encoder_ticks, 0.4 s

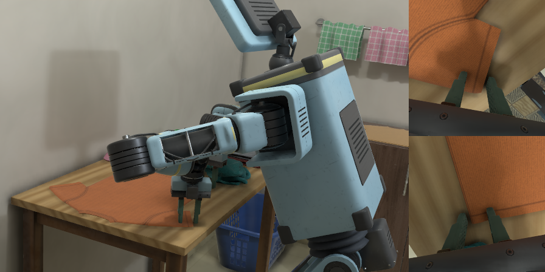R joints 89 43 -86 127 66 -90 -5, 361 -151 814, 0 1 -100, 100 -3 0, 34. L joints 99 44 -103 141 -117 84 41, 287 159 816, 1 0 -100, -85 -52 -1, 34. Torso joints 417. Base. Camera -306 1506 1461, 37 -89 -26, -91 -40 8
3061,2532,1070,3492,2798,1023,1991,34,3176,2550,874,3647,718,3008,2510,34,417,0,0,2048

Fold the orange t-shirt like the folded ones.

3058,2531,1069,3488,2796,1025,1989,34,3170,2550,871,3642,709,3004,2507,34,417,0,0,2048
